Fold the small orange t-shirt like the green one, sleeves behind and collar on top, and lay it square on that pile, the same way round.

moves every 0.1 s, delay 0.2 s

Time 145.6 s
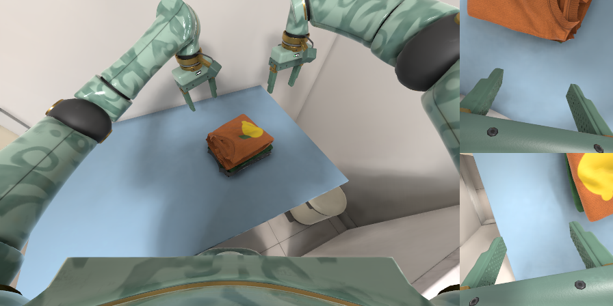C555 R544582377500600500411500454080e574526311 L477584361509599507423511437080e426556308 E500556

L474492475497499503500
L477494477497499503500
L479495479497499502500
L481496481498499502500
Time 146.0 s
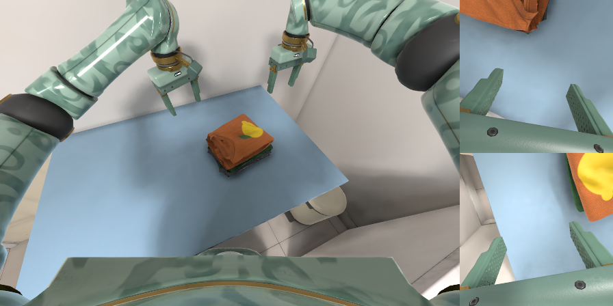C555 R544582377500600500411500454080e574526311 L465580351504600504425505435080e411551305 E500556

L483497483498499502500
L486498486498499501500
L492500492
L498500497
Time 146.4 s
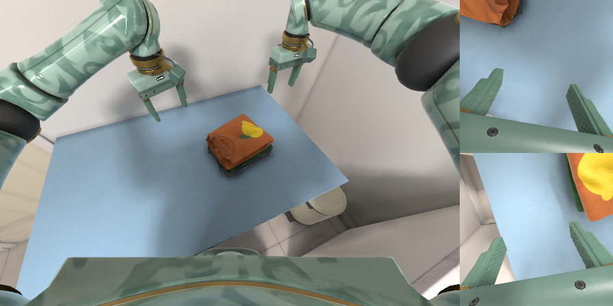C555 R544582377500600500411500454080e574526311 L457578342501600501426502433080e401547300 E500556

hold
hold
hold
hold
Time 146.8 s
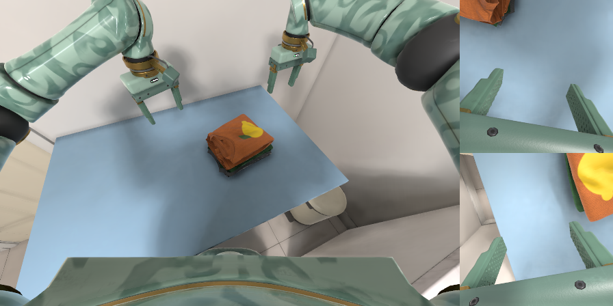C555 R544582377500600500411500454080e574526311 L455578340501600500426501433080e399547299 E500556

hold
hold
hold
hold
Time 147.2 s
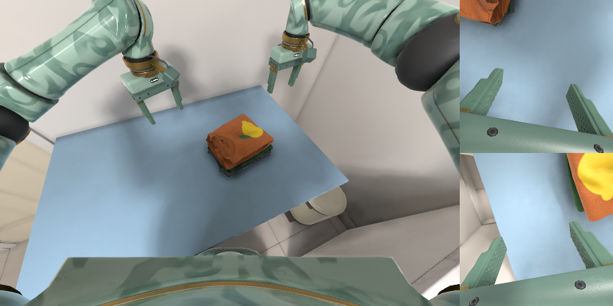C555 R544582377500600500411500454080e574526311 L455578341501600500426501433080e399547299 E500556

hold
hold
hold
hold
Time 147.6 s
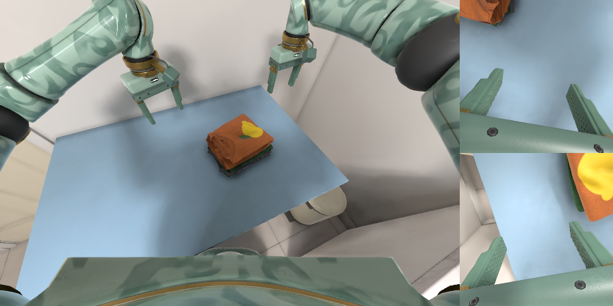C555 R544582377500600500411500454080e574526311 L455578341501600500426501433080e399547299 E500556

done
